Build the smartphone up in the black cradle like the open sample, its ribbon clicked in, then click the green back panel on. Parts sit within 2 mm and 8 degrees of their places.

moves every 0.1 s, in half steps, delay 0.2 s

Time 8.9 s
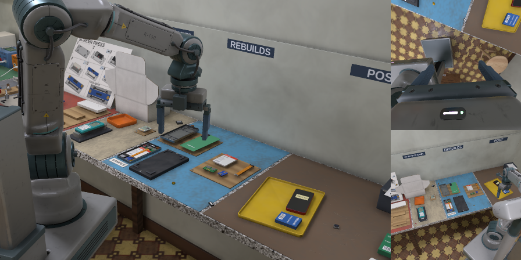C524 R497622517500600500596500473110e430539467

hold
B504500496
B515500487
B531499473
B546498459
B556497449
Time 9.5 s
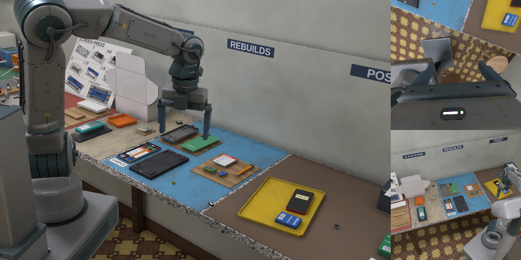C524 R500621519500600500595500470110e431539471

R502500500 B562497445
B564497445
B561497448
B553498454
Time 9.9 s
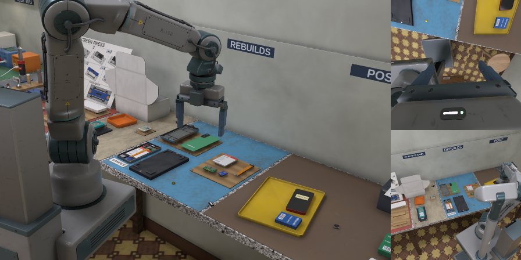C524 R511621526500600500591500458110e435539485

B541498464
B526499478
R498500498 B511500491
hold
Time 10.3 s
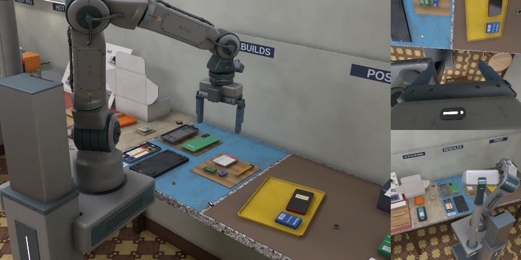C524 R523622533500600500585500447110e443539503

hold
hold
hold
hold
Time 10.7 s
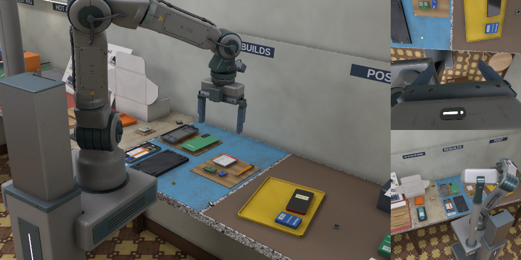C524 R523622534500600500585500447110e444539505

hold
R500498502
R504494509500500498500
R510488521497502494500
R517478536494504491500
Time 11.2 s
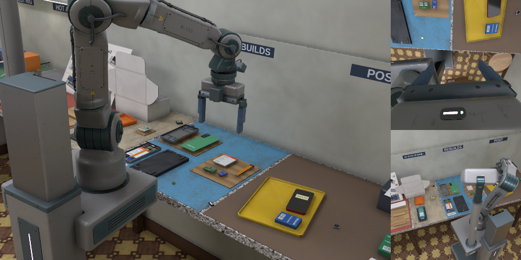C524 R523621534500600500585500447110e444539505

R524472553494504487500e500484553
R528466572493504485500e500482567
R529466592492504481500e501484581
R529468613492502481500e502486589
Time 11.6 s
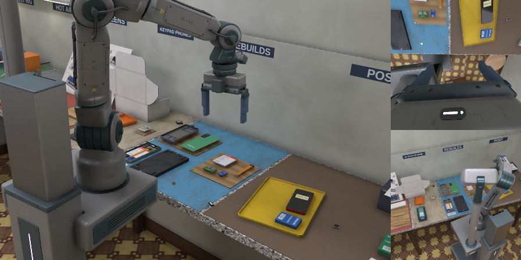C524 R528616544508600496583491445110e444536515

R526476631492502481500e506490601
R519488649494500481500e510494608
R512504665495500483500
R502524675497498486500
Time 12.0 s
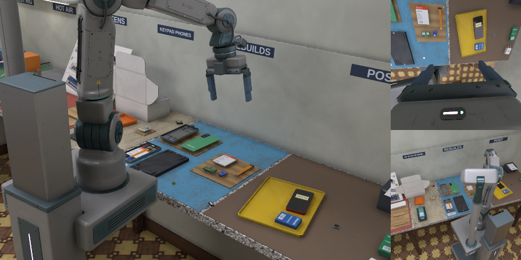C524 R533612565519598490580479444110e445534529

R490546687500496490500e520518622
R476566689503496493500e522528620
R463586684506498499500e528536617
R449604676507498505500e529544613
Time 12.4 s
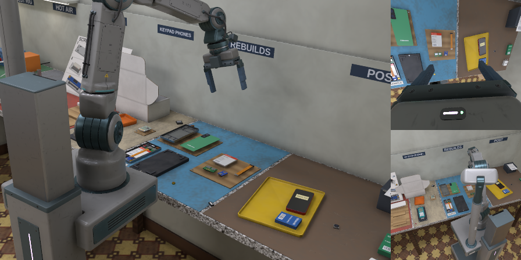C524 R531620605528595489579471446110e449537559

R436616662508500509500e532548606
R425622648508500513500e530554596
R418622631509502517500e530556586
R417618613510504519500e530556576
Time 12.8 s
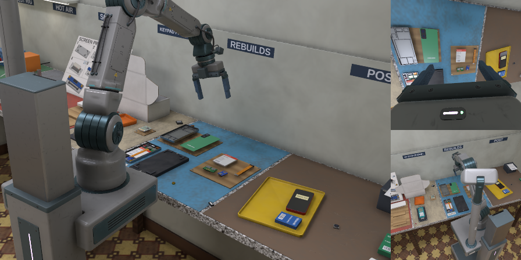C524 R519643638522597493580478445110e455547581

R418608594508504519500e528552566
R421596578508506519500e526548554
R428580562507506517500e522544543
R440564548505506515500e518536531
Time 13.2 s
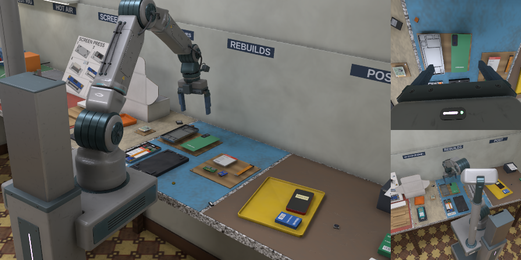C524 R505663657511599497581489442110e460555593

R453546533504504511500e514528522
R471530520503504508500
R485514509
R496502503500500502500
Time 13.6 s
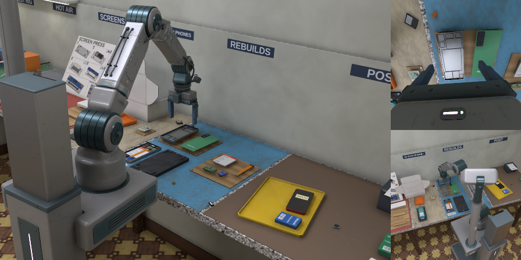C524 R493675666501600500578499438110e464564601

hold
hold
hold
R493510497500500500482
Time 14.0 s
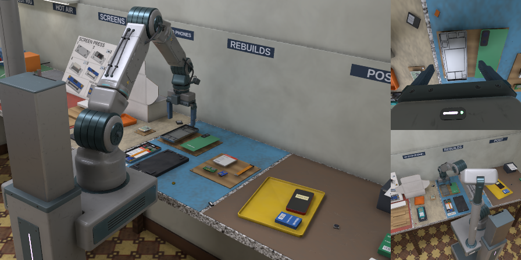C524 R492676666500600500578500438110e464564601

R489524494
R491540496
R498548498
R500546500
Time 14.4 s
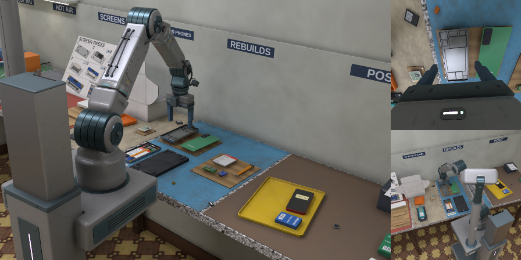C524 R491679666500600500578500438092e464565602

R500538498
R500524498
R500516500
hold
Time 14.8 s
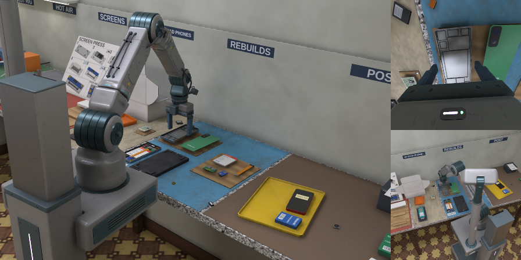C524 R491687665500600500578500438092e465569605

R500502500
hold
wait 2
R500500500500500500480
hold
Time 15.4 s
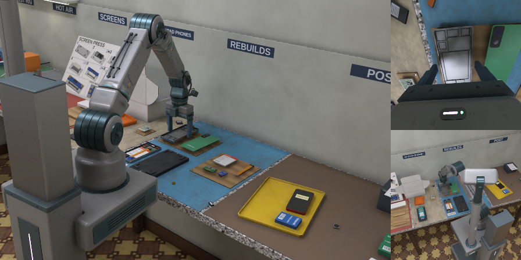C524 R491689666500600500578500438092e465570606

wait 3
R500500500500500500496
hold
hold
R500484498
R499468494
R494458479
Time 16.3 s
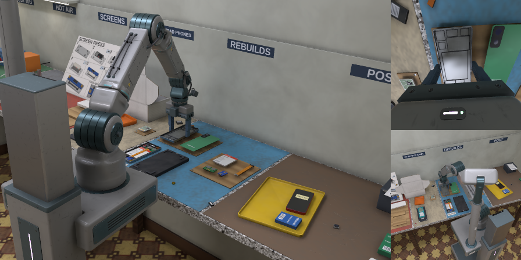C524 R491689666500600500578500438076e465570606

R490462457500502500500
R483476430
R479490406500502502500
R474498391
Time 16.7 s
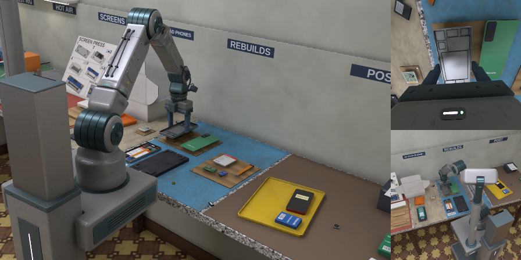C524 R489681660500600500578500437076e463562599

R471500387
R471500385500502500500
R471500385
R471500385
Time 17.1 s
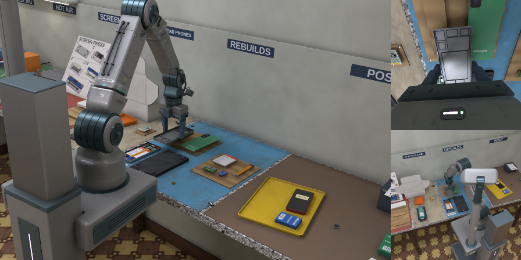C524 R485681642500600500578501437076e461554590

R472500389498502500500
R473502399
R478506415
R485518440
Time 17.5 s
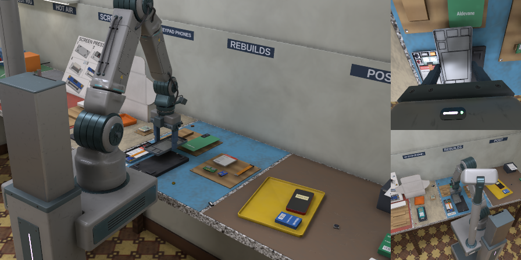C524 R479681619500600500577500436076e458546579

R491530463
R497530484
R499520494
R500508500
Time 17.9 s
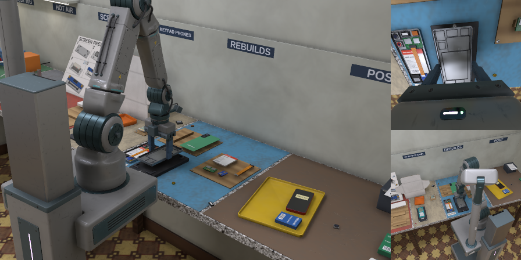C524 R475684606500600500577500436076e458544575

hold
hold
hold
hold
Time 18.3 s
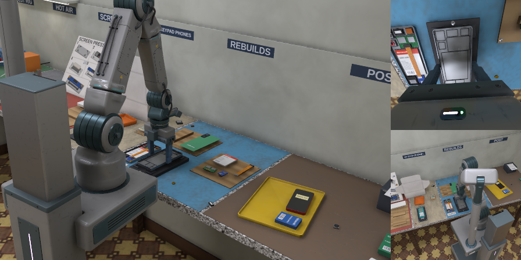C524 R475687605500600500577500436076e459546577

R500500500
hold
hold
R499500496
R497500492
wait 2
R500508500
R500514498
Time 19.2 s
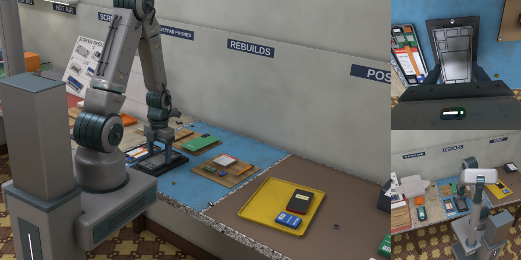C524 R475687604500600500577500436076e459545577

R500512498
R500506500
hold
hold
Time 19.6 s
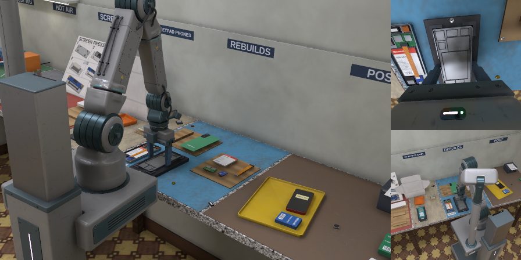C524 R475689604500600500576500436076e460547579

R500502500502500500510
R500502500502500500508
hold
hold
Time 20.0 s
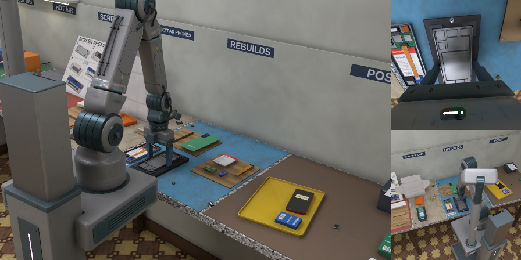C524 R475689604500600500576500436086e460547579

hold
R500498500
hold
hold
hold
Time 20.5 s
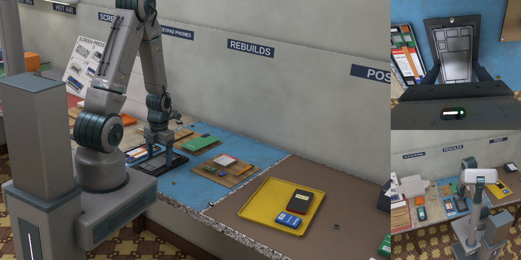C524 R475689604500600500577500436084e460547579

R500484500
R504466497500502500500
R514456487500504500500
R532462474498508502500
R554476453498512502500
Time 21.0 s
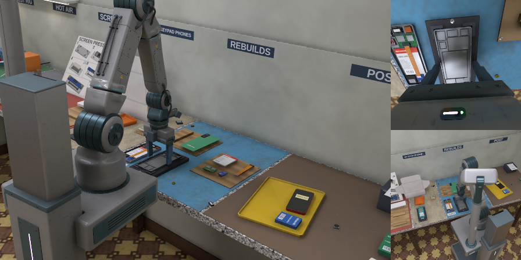C524 R475685604500600500576500435084e458543573

R574490438500516500500
R583500422500520500500
R586500417500522500500
R583500410500522500500
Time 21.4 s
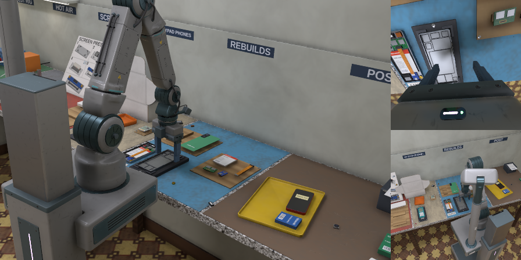C524 R487680594500600500570500429084e463542565

R576500407500520500500
R569500400498520500500
R564500397498522500500
R557500392498522498500
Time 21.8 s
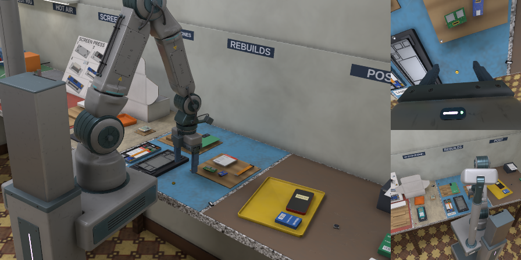C524 R501681578499600501560501420084e470542558

R550502393500520498500
R543502401500518500500
R534506410498516500500
R525518434498512500500
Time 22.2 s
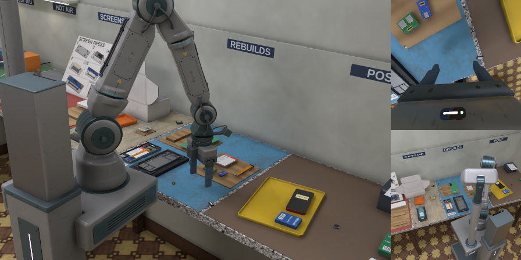C524 R514681555499600501546501411084e477542547

R515532459498508500500
R507532482
R503524493
R500510500500500498500
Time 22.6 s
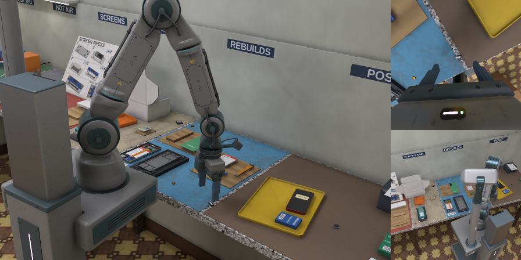C524 R518685542499600500539501408084e484546543

hold
hold
hold
hold
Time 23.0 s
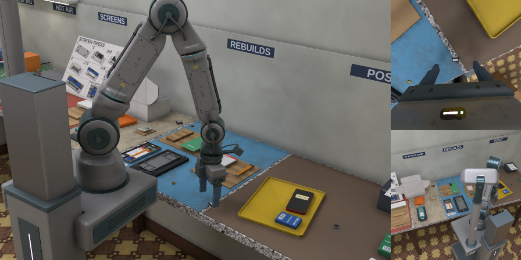C524 R518687542499600500539500408084e486546543

R502508500500498500460
R504516501500496500460
R506522501500496500460
R504522501500496500500
R502518500
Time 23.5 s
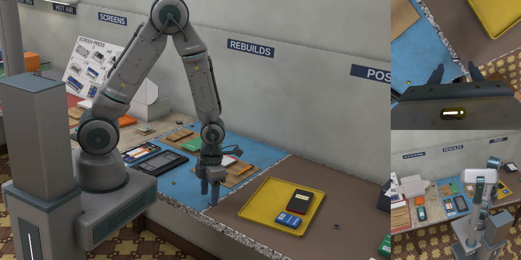C524 R519689542499600500540500408045e487547543

R500512500
hold
hold
hold
